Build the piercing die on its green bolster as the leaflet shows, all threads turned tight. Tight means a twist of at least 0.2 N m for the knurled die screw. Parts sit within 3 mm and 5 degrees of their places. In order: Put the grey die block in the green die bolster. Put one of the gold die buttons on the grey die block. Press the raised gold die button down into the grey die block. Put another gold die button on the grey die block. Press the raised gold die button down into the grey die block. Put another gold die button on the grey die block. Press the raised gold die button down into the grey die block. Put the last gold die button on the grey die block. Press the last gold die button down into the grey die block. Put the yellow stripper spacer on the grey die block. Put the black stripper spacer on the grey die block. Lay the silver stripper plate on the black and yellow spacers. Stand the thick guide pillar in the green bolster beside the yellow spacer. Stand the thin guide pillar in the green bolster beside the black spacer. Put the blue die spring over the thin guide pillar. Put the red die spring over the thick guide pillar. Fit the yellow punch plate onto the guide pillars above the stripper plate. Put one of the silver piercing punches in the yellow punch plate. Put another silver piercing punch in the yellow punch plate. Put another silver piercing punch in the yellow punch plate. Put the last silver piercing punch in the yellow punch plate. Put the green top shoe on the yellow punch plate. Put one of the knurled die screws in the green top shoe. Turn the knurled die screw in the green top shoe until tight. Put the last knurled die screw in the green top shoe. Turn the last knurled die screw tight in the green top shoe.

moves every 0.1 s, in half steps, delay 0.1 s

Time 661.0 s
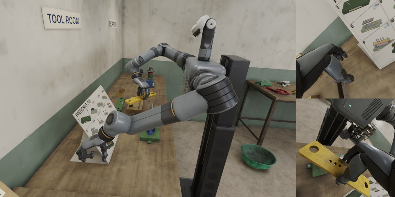C523 R500611525501600495575496434049t517496623i525561625m506561625r486543557e532540605 L451633398500600500600500495065t517494623i527413625m506413625r487460566e551543367

R536502463501462501500e461506471
R535504464500462503500e463508469
R538506464499462501500e463508467
R538506464499464501500e463510464
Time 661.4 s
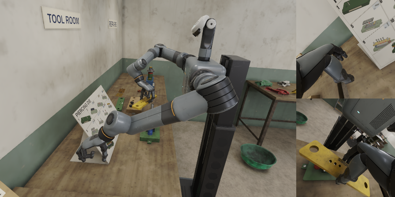C523 R507613517502600495591496458049t517496623i525561625m506561625r486543557e524542599 L451633398500600500600500495065t517494623i527413625m506413625r487460566e551542367

R538506464500464503500e461508457
R533508466500464503500e464508460
R531508468499468501500e468510461
R521510478499478501500e477508469
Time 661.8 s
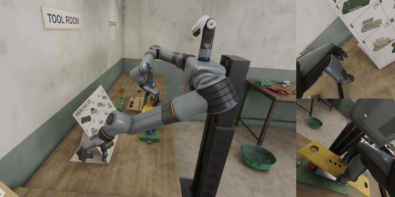C523 R515616509503600496599496484049t516496623i525561625m506561625r486543557e515545590 L451633398500600500600500495065t517494623i527413625m506413625r487460566e551543367

R514510488501488501500e486508480
R506504497e494502492
R503496500499500501500e501498501
Re501494501
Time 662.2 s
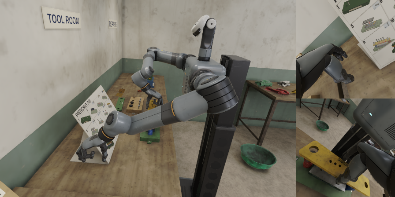C523 R518619506504600497600496496049t516496623i525561625m506561625r486543557e512547586 L451633398500600501600500495065t517494623i527413625m506413625r487460566e551542367

hold
hold
hold
R500494500
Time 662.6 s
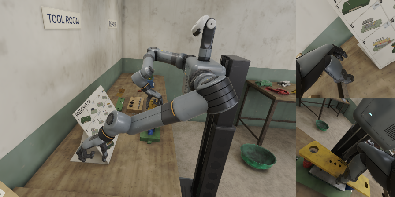C523 R518619506504600496600496496049t516496623i525561625m506561625r486543557e512547586 L451633398500600501600500495065t517494623i527413625m506413625r487460566e551542367

R500496500499500504500
R499498499
R500500500
R501502499
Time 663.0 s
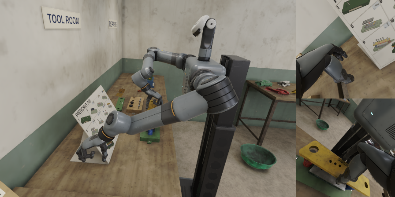C523 R518620506503600495600497496049t516496623i525561625m506561625r486543557e512547586 L451633398500600501600500495065t517494623i527413625m506413625r487460566e551542367

R503502500
R501500501
R501500501
R501502499
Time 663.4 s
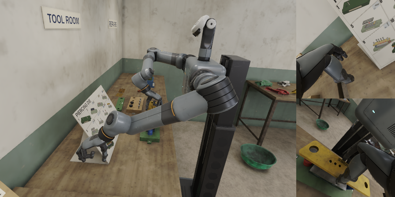C523 R518622506503600495600497496049t516496623i525561625m506561625r486543557e512548586 L451633398500600501600500495065t517494623i527413625m506413625r487460566e551542367

R503504500
R503504500e500502500
R501504501e497500494
R500504500e497500494
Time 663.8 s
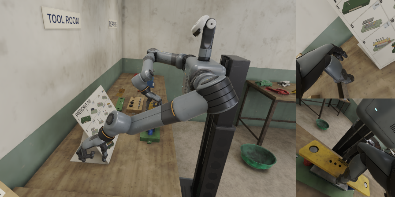C523 R518625506503600496600497495049t516496623i525561625m506561625r486543557e511550586 L451633398500600501600500495065t517494623i527413625m506413625r487460566e551542367

R501502499i498478491e500498500
R503502500e500504500
R501502501e500504500
R501504501e500502500
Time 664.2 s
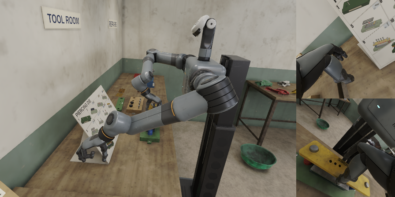C523 R518627506503600496600497496049t516496623i525562625m506561625r486543557e511551585 L451633398500600501600500495065t517494623i527413625m506413625r487460566e551542367

R503504500e497500494
R501504499e499502499
R501504499e500502500
R501502501499500501500e499500499
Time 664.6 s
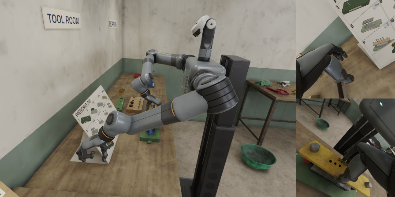C523 R518630506503600496600497496049t516496623i525562625m506562625r486543557e511552585 L451633398500600501600500495065t517494623i527413625m506413625r487460566e551542367

R501504501e499502499
R501502501e497500497
R503504500e500498500
R501502499
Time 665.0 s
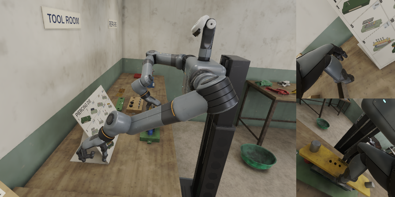C523 R518632506504600495600496496049t516496623i525562625m506562625r486543557e510553584 L451633398500600501600500495065t517494623i527413625m506413625r487460566e551543367

R500504500
R501504501
R501506501
R500492500
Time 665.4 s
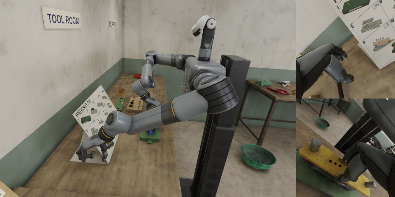C523 R518634506503600495600497496049t516496623i525561625m506561625r486543557e510554584 L451633398500600501600500495065t517494623i527413625m506413625r487460566e551542367

R501492501
hold
hold
hold
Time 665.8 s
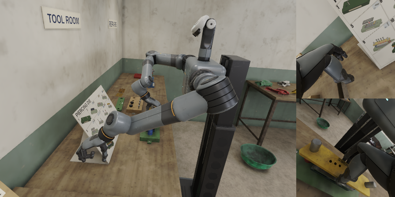C523 R518633506503600495600497496049t516496623i525561625m506561625r486543557e510554584 L451633398500600501600500495065t517494623i527413625m506413625r487460566e551543367

hold
Rt504546497i499482493m500480490
Rt501492499i501510500m500510500
Rt504483495i501509499m500510499
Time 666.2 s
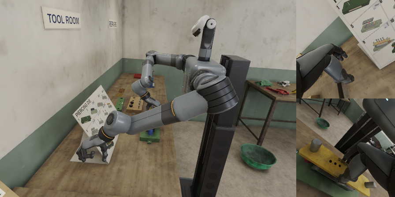C523 R518633506503600495600496496050t516496623i525562625m506562625r486543557e510554584 L451633398500600501600500495065t517494623i527413625m506413625r487460566e551542367

Rt505484495i501509499m500509498
R501506501500500500500t502481491i501506500m500506499
R500508500t498496498i500501500m500500501
Rt497503502i500498501m500498501
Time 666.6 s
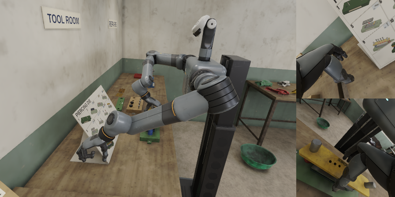C523 R518634506503600495600497496079t520477617i526572624m506572624r486543557e510553584 L451632398500600501600500495065t517494623i527413625m506413625r487460566e551542367

Rt498509504i500497500
Rt499505503
hold
hold
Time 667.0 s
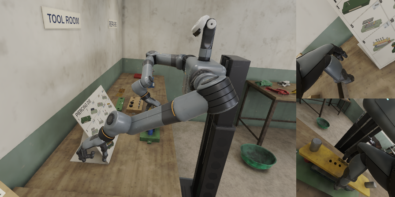C523 R518634506503600495600497496069t518483620i526569625m506570625r486543557e510554584 L451633398500600501600500495065t517494623i527413625m506413625r487460566e551543367

hold
R500492500t499523503i502518500m500517500r500497510
R500484500
R500474500r500498507
R503464500t500512501r500500503
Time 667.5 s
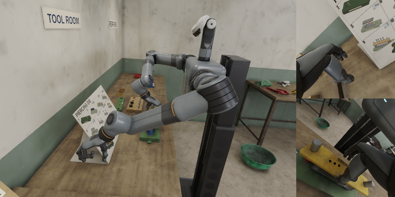C523 R518631506503600495600497496069t517499623i527584625m506584625r487540565e511553585 L451633398500600501600500495065t517494623i527413625m506413625r487460566e551543367

R503462500t500508500
R500468500t500502500m500501500
R500482500
hold
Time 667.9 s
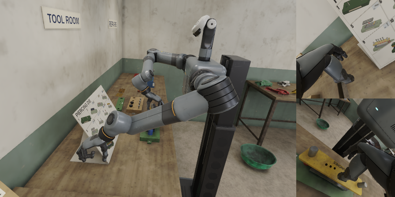C523 R518624506503600495600497496062t517508623i527587624m506587625r487540567e511550586 L451633398500600501600500495065t517494623i527413625m506413625r487460566e551543367

Rt500499500
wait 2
Rt500497501i500503501m500495499
Rt500491500i501509501m500479490
Rt500485499i501514500m500464473
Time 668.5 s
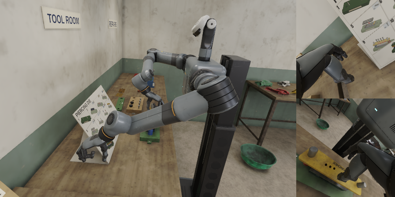C523 R518624506503600495600497496065t516505624i527589625m506584624r487540567e512550586 L451633398500600501600500495065t517494623i527413625m506413625r487460566e551542367

Rt500484498i501514498m500464461
Rt501488498i501509498m500478462
hold
Ri500502500m500499490
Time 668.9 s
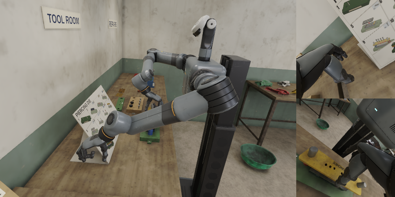C523 R518624506503600495600497496069t517488622i529604624m506544581r487540567e512550586 L451633398500600501600500495065t517494623i527413625m506413625r487460566e551542367

Rt500499500m500500496
Rt500504501i500497501
R496496510500502500500t500513502i499488502
R493492524500506500500t500518501e514488520
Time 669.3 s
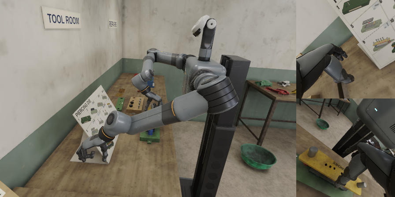C523 R518624506503600495600497496070t517488622i529605624m506544575r487540567e512550586 L451633398500600501600500495065t517494623i527413625m506413625r487460566e551542367

R487486548501512499500i499487500e529480536
R477480573501518499500t499511500i499490500e548474554
R472474590501522499500t499512500i499490499
R470470597501524499500t500515501i499489500
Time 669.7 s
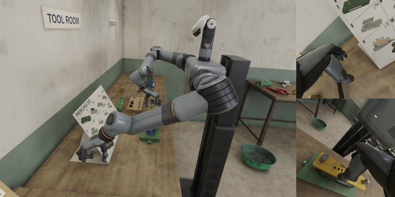C523 R515621515503600495599496487044t517506623i527589625m506544575r487540567e518546594 L451633398500600501600500495065t517494623i527413625m506413625r487460566e551543367

R471470599501524499500t500513500i499489500
R471472599500524497500t500509500i499488500
R470480597501526496500t500506500i499489500e563480536
R469492595503526497500t500502499i499492499r500500499e553484526
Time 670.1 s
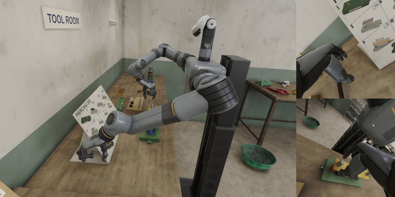C523 R508615536503600495595495470022t517521624i526575625m506544575r487540567e534541607 L451632398500600501600500495065t517494623i527413625m506413625r487460566e551543367

R469510592503524497500t500498500i500499500r500500499
R472532592501524499500t500502500i500499500r500501500
R472546590501524499500t501515497i499485496m500500499r500500499
R472550590501524499500t500501500i500499500
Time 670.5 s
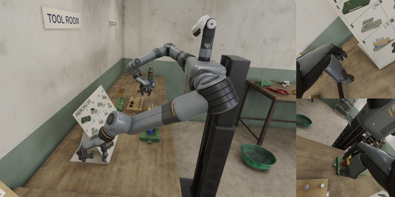C523 R501617556505600495588493452018t517522624i526569625m506544575r487540566e544541612 L451633398500600501600500495065t517494623i527413625m506413625r487460566e551542367

R472552590501524499500t500499500m500500501r500500501
R472554590501526499500i501508502m500500501r500500501e500516503
R473552585501524499500e494516500
R474550581501522499500e490522499
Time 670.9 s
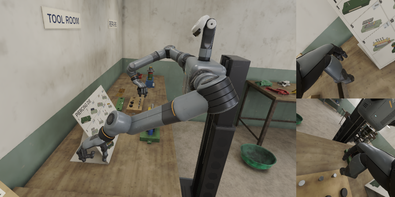C523 R494630578505600494575492435014t517525623i525568625m506544575r487540567e546544614 L451632398500600501600500495065t517494623i527413625m506413625r487460566e551542367

R480544561501516499500e489524497
R488534538501510499500e487516496
R495520517501506501500
hold
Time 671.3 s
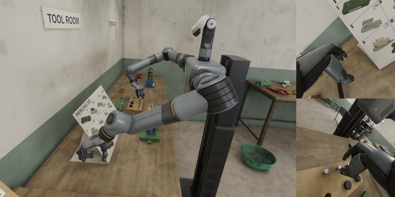C523 R490638589506600493568491427014t517525623i525568625m506544575r487540567e543549613 L451632399500600500600500495065t517494623i527413625m506413625r487460566e551542367

R500500500
hold
hold
R500502500
R500506500
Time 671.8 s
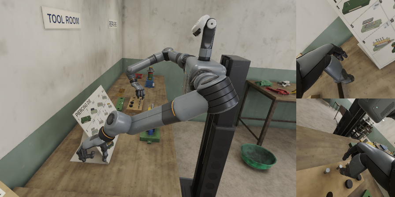C523 R490639590505600494567492427014t517525623i525568625m506544575r487540567e543549613 L451633398500600501600500495065t517494623i527413625m506413625r487460566e551542367

R500514497
R500522497
R500524500
R501520501
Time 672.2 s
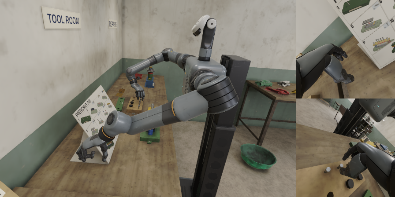C523 R490641589505600494567492427015t517525623i525568625m506544575r487540567e542551613 L451633398500600501600500495065t517494623i527413625m506413625r487460566e551542367

R500512500
hold
hold
Rt500501500i500499500
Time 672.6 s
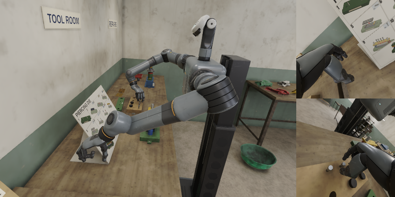C523 R490644590505600494567492427015t517525623i525568625m506544575r487540567e541552612 L451633398500600501600500495065t517494623i527413625m506413625r487460566e551542367

Rt500505500i500495500
hold
Ri500495500
Rt500503500i500495500
Rt500503500i500495500
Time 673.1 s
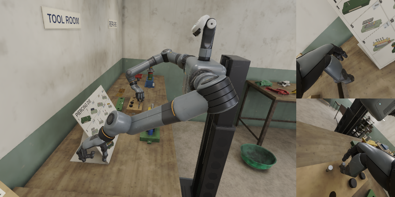C523 R490644590505600494567492427008t517529623i525564625m506544575r487540567e541552612 L451633398500600501600500495065t517494623i527413625m506413625r487460566e551542367

Rt500503500i500495500
Rt500504500i500495500
Rt500499500i500499500
Rt501503499i500495498m500500499r500500499
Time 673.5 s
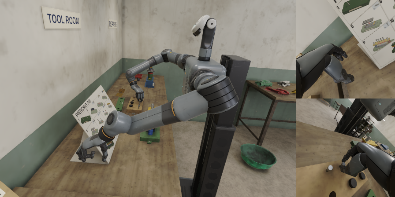C523 R490644590505600494567492427003t517532624i525559625m506544575r487540567e541552612 L451633398500600501600500495065t517494623i527413625m506413625r487460566e551542367

Rt501508498i499492497m500500497r500500497
Rt501511497i499490496
Ri499492497m500500497r500500497
R501494499t502510497i499490496m500500497r500500497
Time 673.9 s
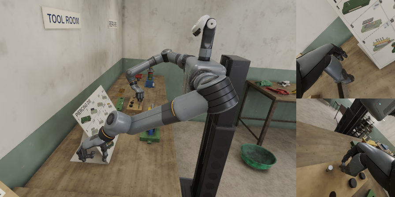C523 R490644590505600494567492427001t516533623i524557625m506544573r487540564e541552612 L451633398500600501600500495065t517494623i527413625m506413625r487460566e551542367

R501486499m500500497r500500497
R500470500m500500497r500500497
R500454497m500500497r500500497
R500446483
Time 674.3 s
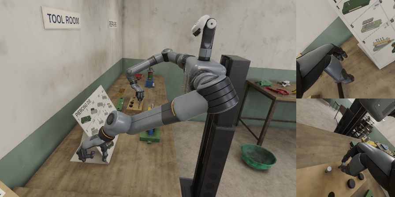C523 R490641589505600493567492427001t516533623i524557624m506544569r487540561e542551613 L451633398500600501600500495065t517494623i527413625m506413625r487460566e551542367

R498448462m500500497r500501497
R495452439
R492456420m500500497e490480493
R491458408m500501498r500501499e484482490
